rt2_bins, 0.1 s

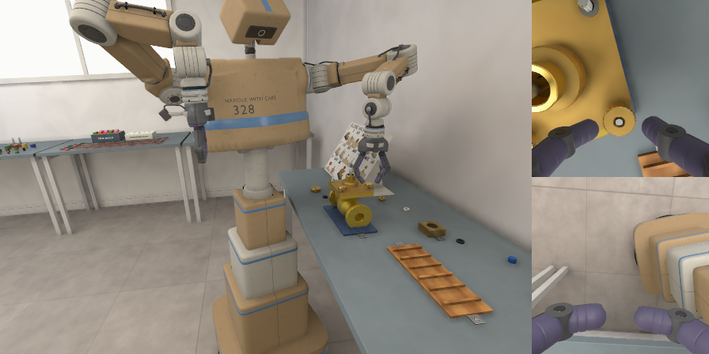R 326 -247 317, 0 0 -100, -97 23 0, 18, tips 0 -18 131, 0 17 131. L 332 292 174, -1 0 -100, 46 89 -1, 32, tips 0 25 146, 0 -24 146. Base. Camera 1005 -331 504, -88 33 -34, 36 93 -5

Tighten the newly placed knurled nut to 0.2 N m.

0 128 128 128 128 128 128 218 128 128 128 128 128 128 128 128 128 128 128 168 190 128 128 128 128 128 128 128 128 128
